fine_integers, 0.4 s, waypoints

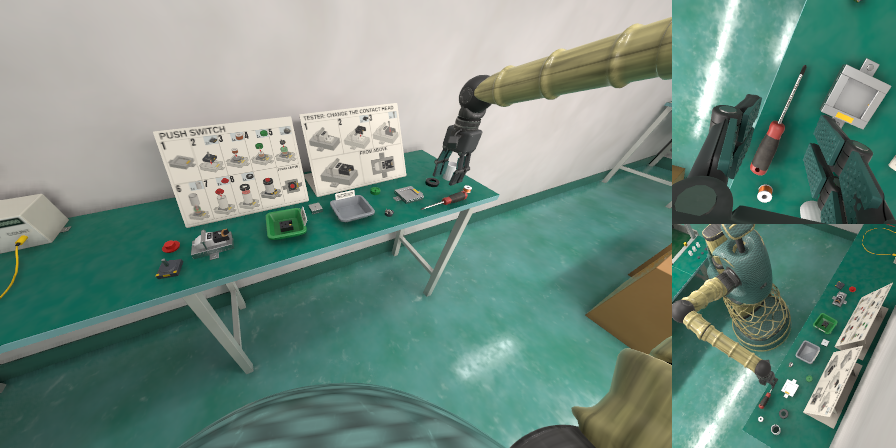R 753 -445 136, -1 1 -100, 92 40 0, 54. Head -6 41. Camera 134 -10 497, 75 -8 -66, -10 -99 0
75300,-44532,13648,-17205,-26137,-41,5380,-1049,7166

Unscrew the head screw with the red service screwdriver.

77833,-50558,12588,-18671,-25275,-11,5380,-1020,7162
